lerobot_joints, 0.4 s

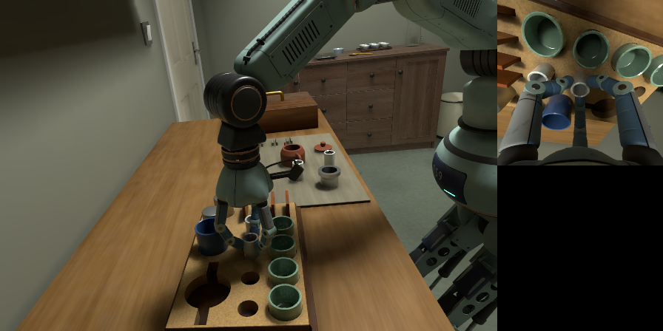R joints -27 49 66 -5 57 -43, 550 286 68, 1 1 -100, 32 95 1, 23, tips 0 -20 146, 17 10 146, -17 10 146. Torso joints 255. Base. Camera 520 782 437, 3 -91 -41, -99 1 -11
{"j1.pos": -26.6, "j2.pos": 48.5, "j3.pos": 66.2, "j4.pos": -4.6, "j5.pos": 56.8, "j6.pos": -42.6, "grip.pos": 16, "thumb_x.pos": 0.0, "thumb_y.pos": -19.5, "thumb_z.pos": 145.8, "index_x.pos": 17.0, "index_y.pos": 9.8, "index_z.pos": 145.8, "middle_x.pos": -17.1, "middle_y.pos": 9.8, "middle_z.pos": 145.7, "t1.pos": 255.2, "forward.pos": 0.0, "left.pos": 0.0, "turn_left.pos": 0.0}

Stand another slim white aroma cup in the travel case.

{"j1.pos": -26.5, "j2.pos": 48.7, "j3.pos": 66.3, "j4.pos": -4.6, "j5.pos": 56.4, "j6.pos": -42.6, "grip.pos": 20, "thumb_x.pos": 0.0, "thumb_y.pos": -22.8, "thumb_z.pos": 146.0, "index_x.pos": 20.4, "index_y.pos": 11.8, "index_z.pos": 145.9, "middle_x.pos": -20.3, "middle_y.pos": 11.7, "middle_z.pos": 145.8, "t1.pos": 255.3, "forward.pos": -0.1, "left.pos": 0.0, "turn_left.pos": 0.0}
